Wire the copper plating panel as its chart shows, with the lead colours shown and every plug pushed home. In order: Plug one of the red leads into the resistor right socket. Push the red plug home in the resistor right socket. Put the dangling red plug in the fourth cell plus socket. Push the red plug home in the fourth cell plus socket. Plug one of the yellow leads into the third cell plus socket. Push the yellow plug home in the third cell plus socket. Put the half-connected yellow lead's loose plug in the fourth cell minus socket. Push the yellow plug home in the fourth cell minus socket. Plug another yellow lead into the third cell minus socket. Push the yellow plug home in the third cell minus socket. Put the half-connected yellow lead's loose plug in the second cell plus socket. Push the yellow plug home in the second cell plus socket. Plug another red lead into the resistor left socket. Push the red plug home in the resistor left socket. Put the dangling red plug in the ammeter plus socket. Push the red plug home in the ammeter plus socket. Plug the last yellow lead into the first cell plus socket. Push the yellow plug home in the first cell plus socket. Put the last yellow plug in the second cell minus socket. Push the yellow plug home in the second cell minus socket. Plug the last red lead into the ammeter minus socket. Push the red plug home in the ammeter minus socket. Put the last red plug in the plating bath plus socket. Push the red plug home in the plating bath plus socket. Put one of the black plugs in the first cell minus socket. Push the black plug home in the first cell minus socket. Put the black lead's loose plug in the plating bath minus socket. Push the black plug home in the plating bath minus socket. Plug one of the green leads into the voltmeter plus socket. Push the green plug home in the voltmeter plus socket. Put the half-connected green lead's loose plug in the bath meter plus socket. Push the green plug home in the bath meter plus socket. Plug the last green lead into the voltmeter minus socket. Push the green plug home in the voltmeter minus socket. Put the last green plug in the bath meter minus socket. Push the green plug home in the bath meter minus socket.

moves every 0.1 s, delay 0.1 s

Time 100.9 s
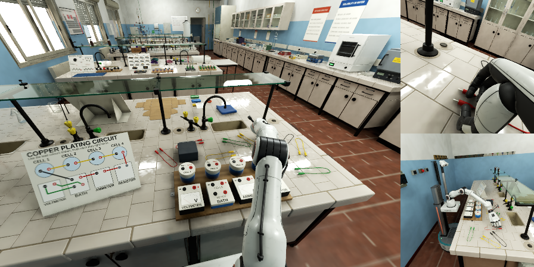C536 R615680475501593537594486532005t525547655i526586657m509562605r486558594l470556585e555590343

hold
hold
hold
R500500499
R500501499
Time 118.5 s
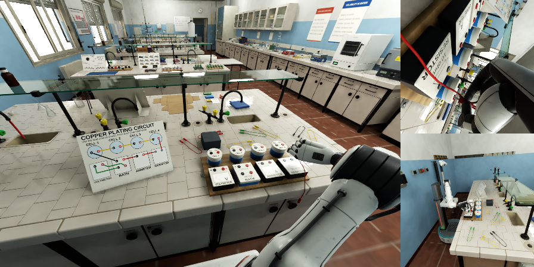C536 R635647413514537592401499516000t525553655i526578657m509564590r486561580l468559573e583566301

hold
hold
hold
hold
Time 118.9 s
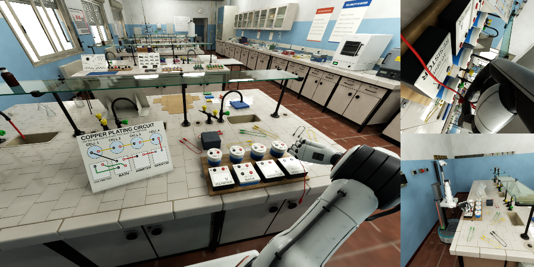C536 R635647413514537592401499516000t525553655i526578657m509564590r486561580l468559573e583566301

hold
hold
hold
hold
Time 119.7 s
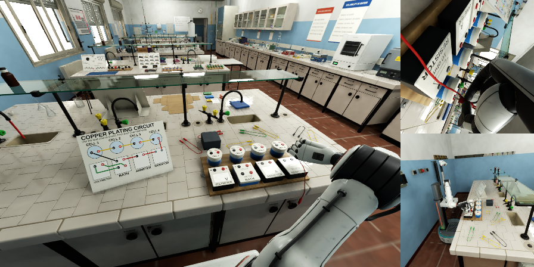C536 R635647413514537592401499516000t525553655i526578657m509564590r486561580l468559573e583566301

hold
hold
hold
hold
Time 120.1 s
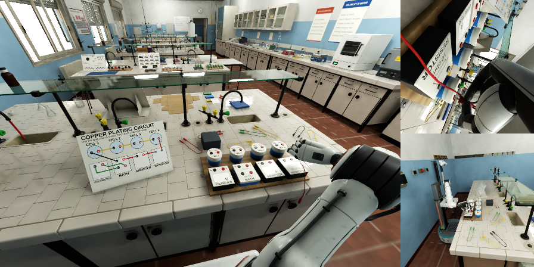C536 R635647413514537592401499516000t525553655i526578657m509564590r486561580l468559573e583566301

hold
R498500498
R497502497501500499500
R497503496
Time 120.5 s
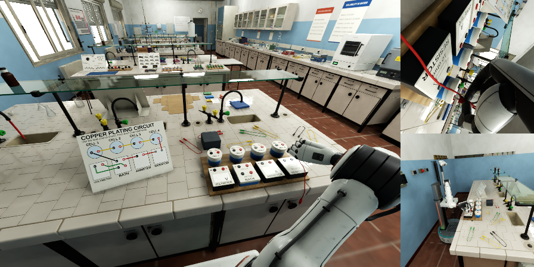C536 R634648412515537592401499516000t525553655i526578657m509564590r486561580l468559573e583566301

R497503496500500499500
R497503496500500498500
R497504497
R497504497501499499500
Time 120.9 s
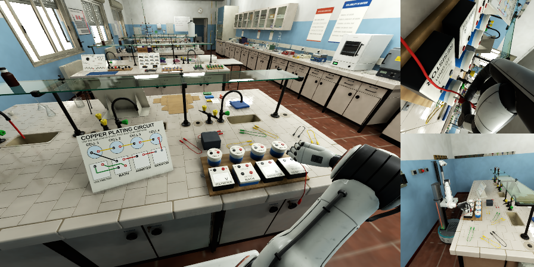C536 R633650411515536592401501516000t525553655i526578657m509564590r486561580l468559573e583566301

R497504497501499499500
R497504497
R497504497500500498500
R498504498
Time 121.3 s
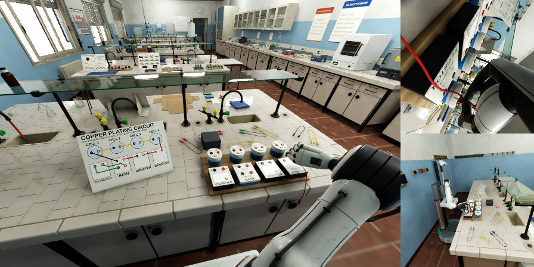C536 R632652410515535593401503515000t525553655i526578657m509564590r486561580l468559573e583566300

R498504498
R498505499
R499505499
R499504499
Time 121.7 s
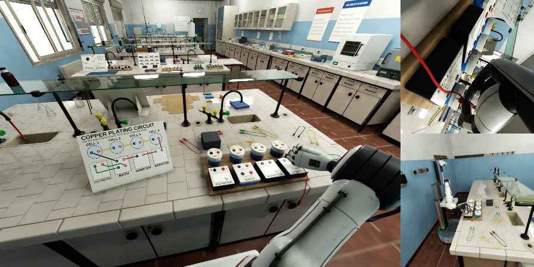C536 R632654409515535593401503515000t525553655i526578657m509564590r486561580l468559573e584566301

R499504499
R499504499
R499504500
R499503500
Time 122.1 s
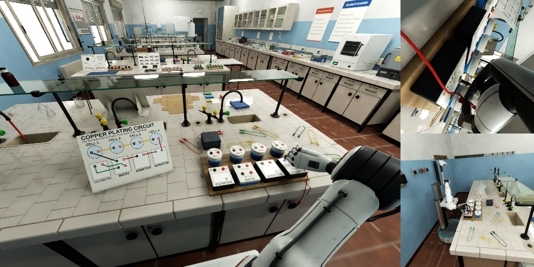C536 R632656409515535593401503515000t525553655i526578657m509564590r486561580l468559573e584567301

R499502499
R499503499t501505498i501494497
R499499500t501506498
Rt502507497i501493496
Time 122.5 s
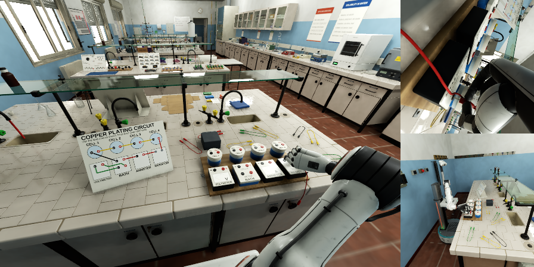C536 R632657409515535592401503515000t524553655i526578657m509564590r486561580l468559573e585567301

R499498499m500500499l501500500
hold
hold
hold
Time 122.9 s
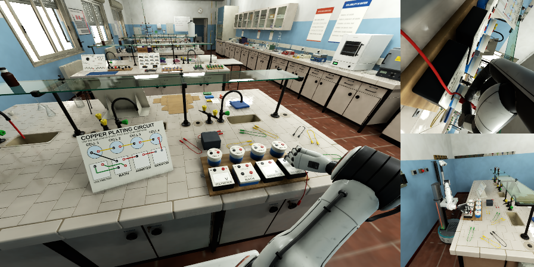C536 R632656409515535593401503515000t524553655i526578657m509564589r486561580l469559572e584567301

R499498500501500499500t501506497i501494497
R499496500t501504498i501496498
Rm500500501
R499498499
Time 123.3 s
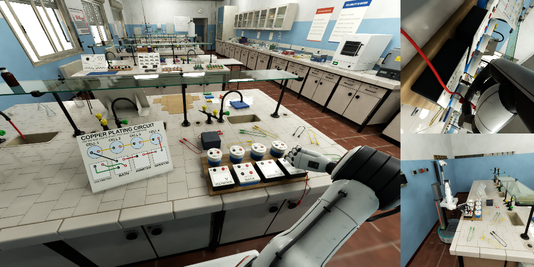C536 R632656409516534593401504515000t524553655i526578657m509564589r486561580l469559572e584567301

hold
hold
R499500498
R499501497500500501500
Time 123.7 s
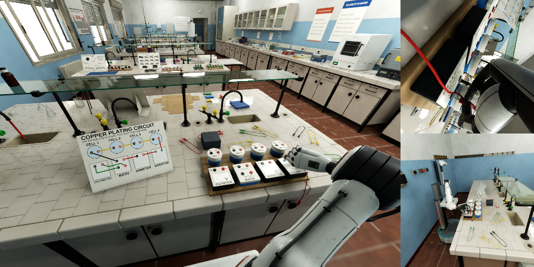C536 R632656409516534593401504515000t524553655i526578657m509564590r486561580l469559572e584567301

R500501497
R500502498
R499503499
R499503500
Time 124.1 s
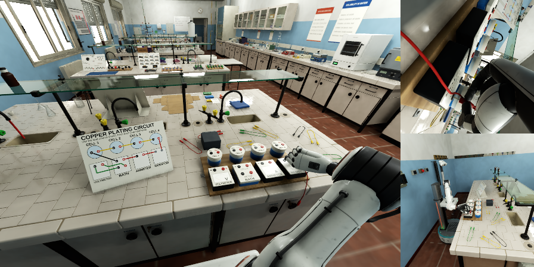C536 R632657409515534593401503515000t524552655i526578657m509564590r486561580l469559572e585567301

R499503500t501505498i501495498
R499499499t502506497i501494497
hold
Rm500500499
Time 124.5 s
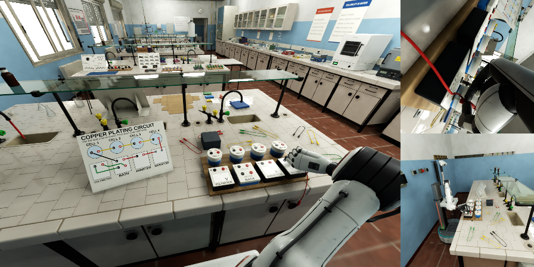C536 R632657408515534593401503515000t524553655i526578657m509564590r486561580l469559572e585567301

hold
R499498500
hold
Rt501504498i501496498
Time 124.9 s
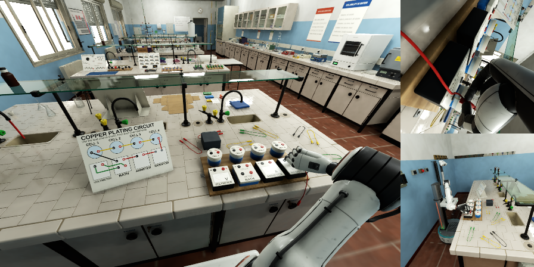C536 R632657409515534593401503515000t524553655i526578657m509564589r486561580l469559572e585567301

R499497499m500500501
R499496499
hold
hold
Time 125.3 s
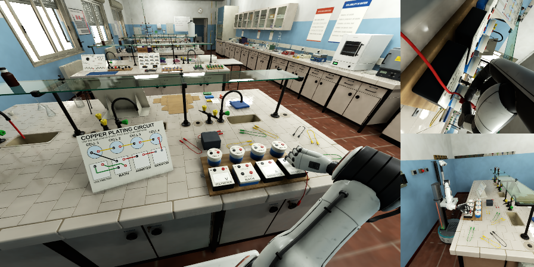C536 R632656409515534593401503515000t524552655i527578657m509564590r486561580l469559572e584567301

R499499500
R499500502
R498501504
R497501504
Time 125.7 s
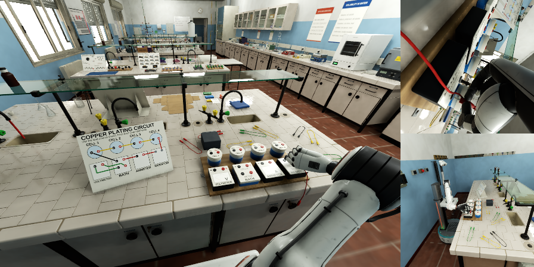C536 R632656410515534593401503515000t524552655i527578657m509564590r486561580l469559572e585567301

R498501502
R499502500
R500502500
R499502500
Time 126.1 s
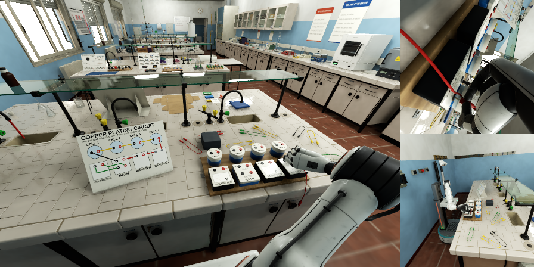C536 R632658410515534593401503515000t524552655i527578657m509564590r486561580l469559572e585568302

R499502499t501505498i500495498
R499502499
R500502499t501506497i501494497
R499503499t501507497
